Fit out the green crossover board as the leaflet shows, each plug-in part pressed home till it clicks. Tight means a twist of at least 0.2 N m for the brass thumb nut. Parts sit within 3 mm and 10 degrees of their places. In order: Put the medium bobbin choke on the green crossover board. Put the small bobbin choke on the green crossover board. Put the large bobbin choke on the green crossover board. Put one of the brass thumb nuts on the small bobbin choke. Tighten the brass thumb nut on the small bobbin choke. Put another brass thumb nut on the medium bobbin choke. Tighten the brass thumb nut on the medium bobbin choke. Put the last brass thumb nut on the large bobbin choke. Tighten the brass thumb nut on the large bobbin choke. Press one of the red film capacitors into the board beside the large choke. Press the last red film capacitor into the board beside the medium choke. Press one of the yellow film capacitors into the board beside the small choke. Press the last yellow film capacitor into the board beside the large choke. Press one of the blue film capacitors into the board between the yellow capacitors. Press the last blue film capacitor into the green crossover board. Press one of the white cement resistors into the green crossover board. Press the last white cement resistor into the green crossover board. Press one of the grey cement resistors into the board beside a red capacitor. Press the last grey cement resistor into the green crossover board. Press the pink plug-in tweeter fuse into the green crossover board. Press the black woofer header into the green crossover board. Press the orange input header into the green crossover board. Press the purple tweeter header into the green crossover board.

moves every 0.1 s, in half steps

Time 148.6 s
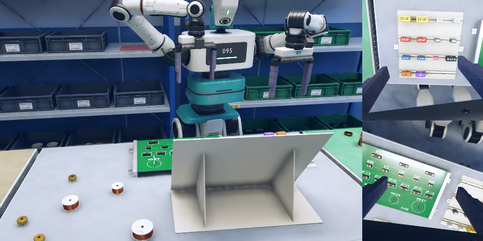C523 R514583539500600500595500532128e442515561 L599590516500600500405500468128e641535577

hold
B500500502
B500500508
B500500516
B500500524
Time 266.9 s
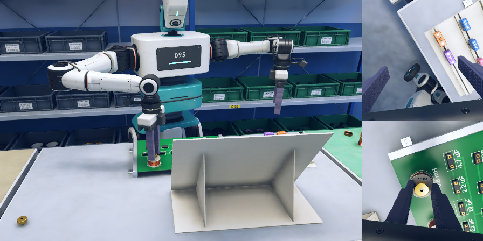C523 R475639485501600500528500596025e400567493 L605621562500600500477500403128e617564635

hold
hold
hold
hold
R501500503502544501500
R501500503502588501500
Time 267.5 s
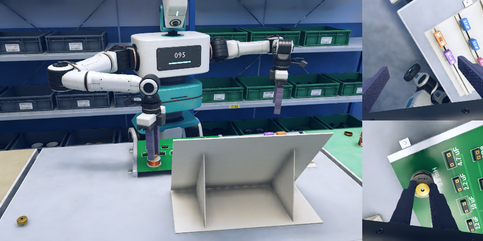C523 R475639485500600500546500589025e400567493 L605621562500600500477500403128e617564635

R501500503500602500500
R501500503500596500500
R501500503500572500500
R501500503500548500500
R501500503500538500500
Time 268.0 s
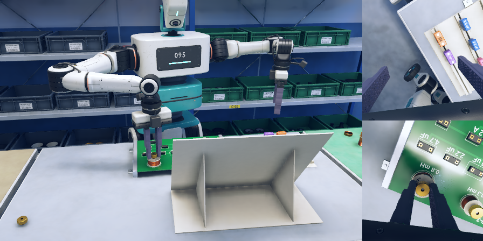C523 R475639485500600499592500539025e400568493 L605621562500600500477500403128e617564635

R501500503500534500500
R500500500500498500500
hold
hold
hold
hold
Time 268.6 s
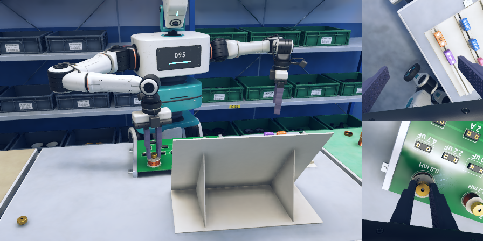C523 R475639485500600500593500536025e400568493 L605621562500600500477500403128e617564635

R500500500500524500500
R500500500500546500500
R500500500500554500500
R500500500500554500500
R500500500500554500500
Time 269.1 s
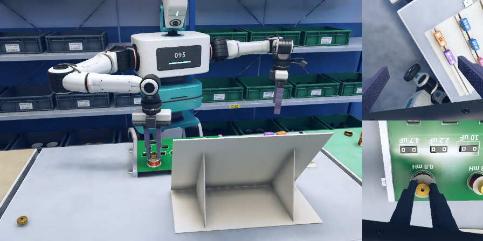C523 R475639485500600499600500493025e400569493 L605621562500600500477500403128e617564635

R500500500500554500500
R500500500500554500500
R500500500500550500500e503494499
R500500500500530500500
hold
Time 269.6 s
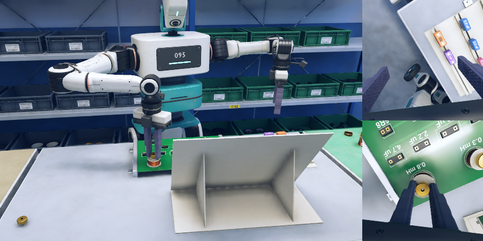C523 R475639485500600500589500455025e400568493 L605621562500600500477500403128e617564635

hold
R500500500500546500500
R500500500500590500500
R500500500500604500500
R500500500500606500500
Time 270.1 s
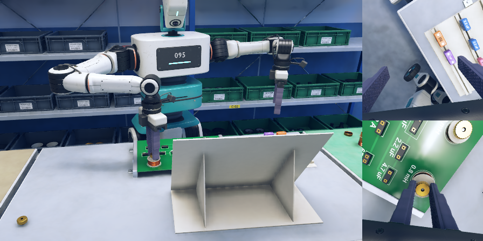C523 R475639485499600500544500410025e400569493 L605621562500600500477500403128e617564635

R500500500500606500500e500500500
R500500500500604500500
R500500500500604500500
R500500500500606500500
R500500500500606500500e496494500
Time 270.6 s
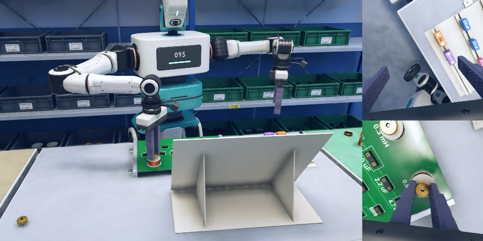C523 R475639485499600501447500415025e400570493 L605621562500600500476500403128e617564635

R500500500500606500500
R500500500500604500500
R500500500500604500500
R500500500500606500500
R500500500500602500500
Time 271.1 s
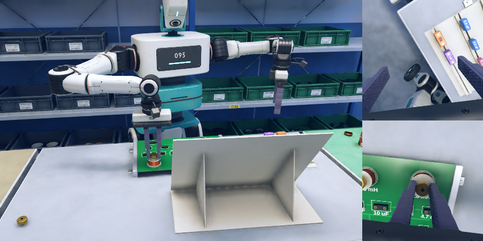C523 R475639485500600501400500499025e400570493 L605621562500600500477500403128e617564635

R500500500500578500500
R500500500500472500500
hold
hold
hold
hold
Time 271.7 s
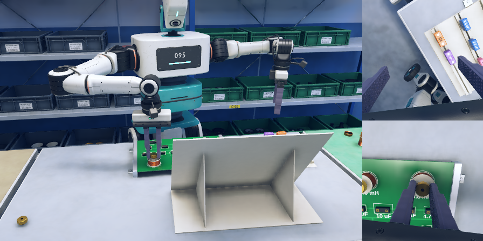C523 R475639485500600501400500496025e400571493 L605621562500600500477500403128e617564635

R500500500500520500500
R500500500500544500500
R500500500500500500500
hold
hold
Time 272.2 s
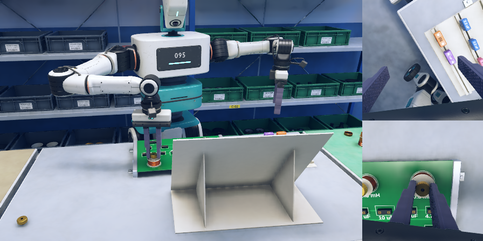C523 R475639485500600501400500502025e400571493 L605621562500600500477500403128e617564635

hold
hold
R500500500500498500515
hold
R500500500500500500500
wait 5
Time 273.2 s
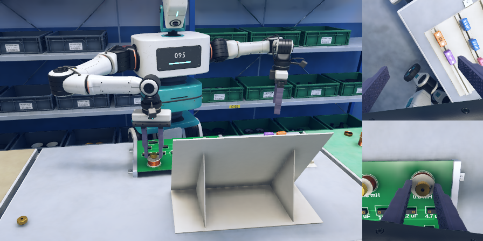C523 R475639485500600501400500502040e400571493 L605621562500600500477500403128e617564635

R500500500500454500500
R500500500500406500500
R500500500500392500500
R500496500500400500506e503492499
R496480499500438500500
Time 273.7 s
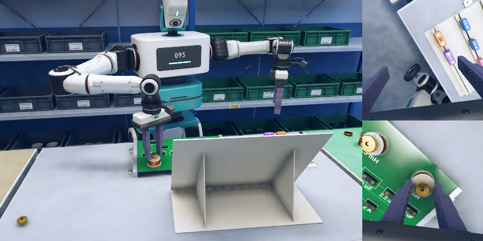C523 R474638485499600501429500429040e400571493 L605621562500600500477500403128e617564635

R490466492500478500500
R469474475499488502500
R446488457500480504500
R430496444502472507500
R422500437501466509500
